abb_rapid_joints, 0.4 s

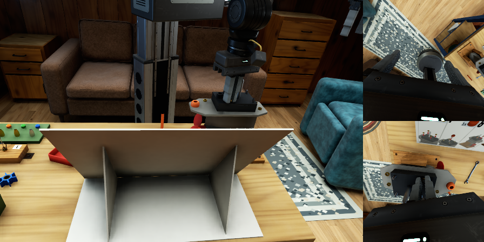R joints 109 19 -126 98 -58 14 -2, 542 -187 212, 0 0 -100, -18 -98 0, 9. L joints 123 22 -129 78 -72 35 141, 608 280 369, 0 0 -100, 0 -100 0, 110. Torso joints 814. Base. Camera 899 -651 484, -64 55 -54, 60 79 8
T_ROB_R: MoveAbsJ [109.2,18.9,-126.5,97.9,-58.3,14.2,-2.5], vmax, fine, tool0;
T_ROB_R: g_MoveTo 9.3;
T_ROB_L: MoveAbsJ [123.0,22.1,-129.4,78.0,-71.5,34.9,140.8], vmax, fine, tool0;
T_ROB_L: g_MoveTo 110.0;
Set_torso [813.6];
Set_base [0.0,0.0,0.0];

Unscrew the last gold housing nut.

T_ROB_R: MoveAbsJ [109.8,18.8,-127.5,98.1,-57.1,14.4,-58.9], vmax, fine, tool0;
T_ROB_R: g_MoveTo 0.3;
Set_base [0.2,0.0,0.0];
